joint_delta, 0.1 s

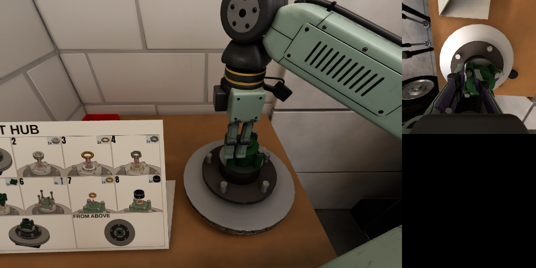R joints 75 110 -52 119 129 -110 -40, 535 -45 210, 0 0 -100, 99 15 0, 19. Torso joints 600. Base. Camera 241 6 489, 76 5 -65, 7 -100 0

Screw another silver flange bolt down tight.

R500499503501499500358488 T499 B500500500
